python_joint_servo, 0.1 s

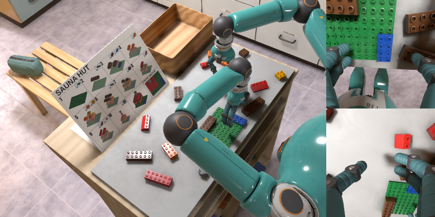R joints 123 67 -79 98 105 -93 -134, 522 -175 961, 0 -1 -100, -97 -22 0, 44, tips 0 -31 146, 12 30 146, -12 30 146. L joints 134 35 -83 104 -71 82 7, 388 -59 935, 0 0 -100, 2 -100 0, 98, tips 0 59 146, 12 -56 147, -12 -56 147. Torso joints 384. Base. Camera 46 583 1951, 45 -40 -80, -77 -63 -13
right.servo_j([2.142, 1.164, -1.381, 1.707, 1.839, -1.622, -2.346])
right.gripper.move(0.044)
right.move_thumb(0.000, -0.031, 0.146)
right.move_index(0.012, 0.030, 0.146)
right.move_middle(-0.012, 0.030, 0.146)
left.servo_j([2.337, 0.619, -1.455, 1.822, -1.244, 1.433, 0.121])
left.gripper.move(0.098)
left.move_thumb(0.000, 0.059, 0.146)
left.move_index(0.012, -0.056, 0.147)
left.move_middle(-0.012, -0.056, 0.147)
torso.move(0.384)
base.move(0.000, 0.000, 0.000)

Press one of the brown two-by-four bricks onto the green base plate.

right.servo_j([2.142, 1.165, -1.378, 1.729, 1.842, -1.619, -2.324])
right.move_thumb(0.000, -0.030, 0.145)
left.servo_j([2.337, 0.673, -1.438, 1.833, -1.230, 1.460, 0.061])
left.gripper.move(0.082)
left.move_thumb(0.000, 0.053, 0.146)
left.move_index(0.012, -0.045, 0.147)
left.move_middle(-0.012, -0.045, 0.147)
